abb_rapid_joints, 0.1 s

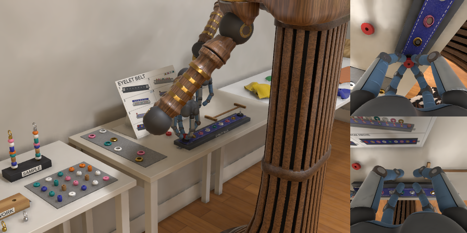R joints 34 100 -132 125 73 -50 -126, 495 -149 114, 0 0 -100, -78 -63 0, 41, tips 0 -31 178, 30 0 179, 0 30 179, -31 0 179. L joints 65 46 -120 132 39 -101 137, 387 120 59, 0 0 -100, -45 -89 0, 24, tips 0 23 178, 22 0 178, 0 -21 178, -22 0 178. Torso joints 481. Base. Camera -726 1727 942, 55 -75 -38, -81 -59 1
T_ROB_R: MoveAbsJ [33.5,100.4,-131.5,124.6,73.0,-50.4,-125.8], vmax, fine, tool0;
T_ROB_R: g_MoveTo 41.2;
T_ROB_R: Set_thumb [0.0,-30.8,178.4];
T_ROB_R: Set_index [30.2,0.3,178.5];
T_ROB_R: Set_middle [0.1,30.1,178.7];
T_ROB_R: Set_ring [-30.6,0.0,178.7];
T_ROB_L: MoveAbsJ [65.2,46.2,-119.9,132.0,39.5,-101.4,137.1], vmax, fine, tool0;
T_ROB_L: g_MoveTo 24.3;
T_ROB_L: Set_thumb [0.0,23.0,177.8];
T_ROB_L: Set_index [22.3,0.2,177.9];
T_ROB_L: Set_middle [0.3,-20.9,178.2];
T_ROB_L: Set_ring [-21.7,0.0,178.1];
Set_torso [480.5];
Set_base [0.0,0.0,0.0];

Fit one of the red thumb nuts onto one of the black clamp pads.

T_ROB_R: g_MoveTo 41.6;
T_ROB_R: Set_index [30.6,0.3,178.7];
T_ROB_R: Set_middle [0.1,30.5,178.8];
T_ROB_R: Set_ring [-30.4,0.0,179.0];
T_ROB_L: MoveAbsJ [65.3,46.1,-120.2,131.6,39.2,-101.0,136.9], vmax, fine, tool0;
T_ROB_L: g_MoveTo 9.7;
T_ROB_L: Set_thumb [0.0,13.5,172.5];
T_ROB_L: Set_index [8.2,0.0,170.9];
T_ROB_L: Set_middle [0.1,-6.1,170.2];
T_ROB_L: Set_ring [-6.7,0.5,170.1];
